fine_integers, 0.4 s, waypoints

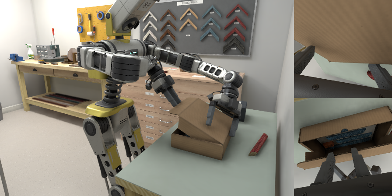R 379 -57 143, 64 1 -76, -1 100 0, 34. L 578 -86 79, -2 -62 -79, 63 60 -49, 110. Base. Camera 711 -847 417, -50 82 -29, 86 52 -1
37882,-5684,14268,-132,24418,84,3385,57806,-8579,7917,9440,26304,-9204,11000,0,0,0

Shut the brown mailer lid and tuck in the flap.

38568,-5854,10768,-62,24292,69,3387,57360,-8615,7717,9519,25918,-8900,10994,56,-2,-1
